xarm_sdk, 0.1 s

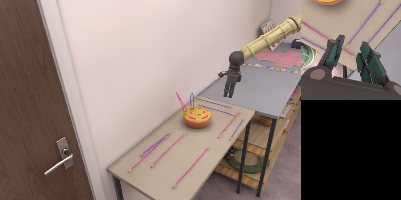R 713 -411 173, 15 -5 -99, 33 -94 10, 39. Base. Camera 282 865 847, 56 -68 -48, -79 -61 -8
arm.set_servo_cartesian([712.9, -411.1, 172.7, 174.2, -6.9, 20.2])
arm.set_gripper_position(300)
base.move(0.0, 0.0, 0.0)

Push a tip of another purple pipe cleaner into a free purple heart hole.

arm.set_servo_cartesian([706.1, -434.0, 130.1, 178.6, -3.8, 6.3])
